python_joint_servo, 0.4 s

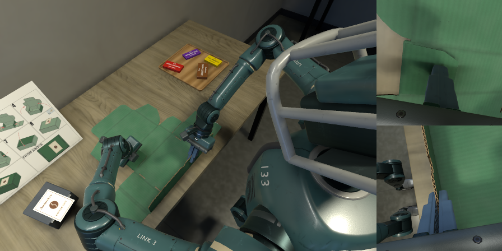R joints 94 31 -126 110 90 -30 -17, 381 -37 62, -1 46 -89, 100 2 0, 3. L joints 79 20 -109 63 100 -46 39, 584 81 24, 16 -31 -94, -3 -95 31, 0. Torso joints 432. Base. Camera 116 281 863, 38 -44 -81, -78 -63 -2
right.servo_j([1.633, 0.549, -2.198, 1.924, 1.562, -0.527, -0.303])
right.gripper.move(0.003)
left.servo_j([1.384, 0.355, -1.909, 1.096, 1.745, -0.800, 0.672])
left.gripper.move(0.000)
torso.move(0.432)
base.move(0.000, 0.000, 0.000)

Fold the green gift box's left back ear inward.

right.servo_j([1.631, 0.538, -2.197, 1.916, 1.578, -0.542, -0.317])
right.gripper.move(0.001)
left.servo_j([1.424, 0.420, -1.894, 1.207, 1.726, -0.810, 0.603])
left.gripper.move(0.012)
